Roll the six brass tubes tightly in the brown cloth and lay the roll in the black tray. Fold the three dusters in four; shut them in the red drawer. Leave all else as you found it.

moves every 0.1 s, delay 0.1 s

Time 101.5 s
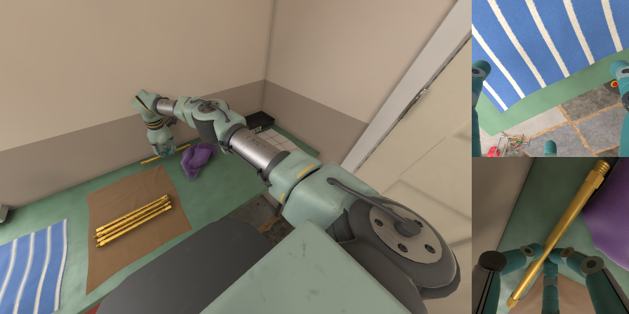C545 R424621378496600506556507418006t500481647i506504647m493504646e487556338 L363619233500600500582500557142t500582647i571459647m429459647e372563163 E465545

R492487490
R494489492
hold
hold
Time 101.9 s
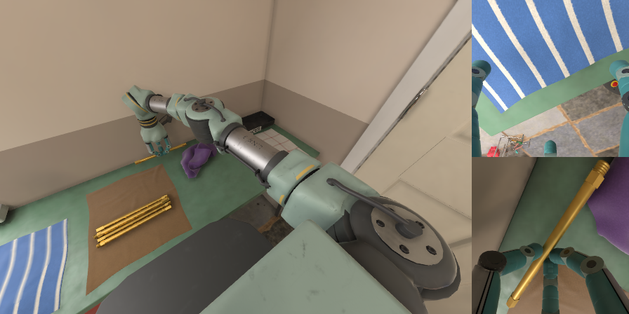C545 R421617375496600506556507418006t500481647i506504647m493504646e485554336 L363619233500600500582500557142t500582647i571459647m429459647e372563163 E465545

hold
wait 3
R503498497
R504498497
hold
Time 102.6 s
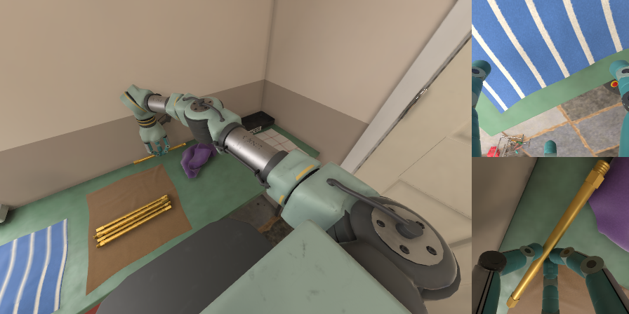C545 R421617375496600506556507418006t500481647i506504647m493504646e484553335 L363619233500600500582500557142t500582647i571459647m429459647e372563163 E465545

hold
hold
hold
R501498492501500501500
R501497484502500501500
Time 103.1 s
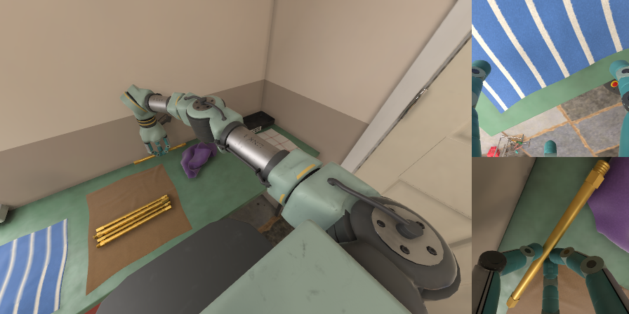C545 R421617374496600506556507418006t500481647i506504647m493504646e485553336 L363619233500600500582500557142t500582647i571459647m429459647e372563163 E465545

R500496471503500503500
R500495462504500503500
R499495456505500504500e521498514
R499495453505500504500
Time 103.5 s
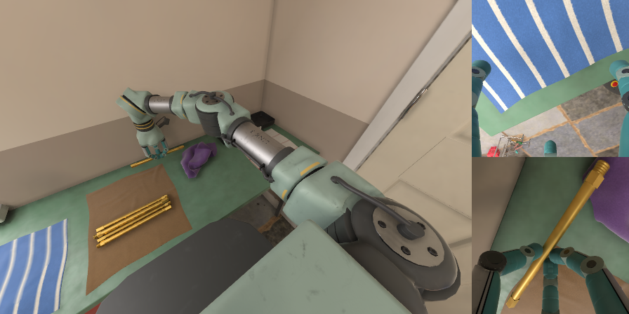C545 R421616368494599509556510418006t500481647i506504647m493504646e491551340 L363619233500600500582500557142t500582647i571459647m429459647e372563163 E465545

R498495453505500504500
R498495453505499504500
R498495454505499504500
R498495453505499504500
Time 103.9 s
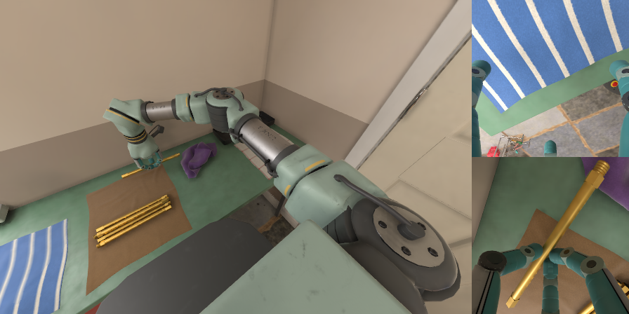C545 R419615354490598515556518419006t500481647i506504647m493504646e496551343 L363619233500600500582500557142t500582647i571459647m429459647e372563163 E465545

R498495453505500504500
R498495453505500504500
R499496453505500504500
R500497454505500504500
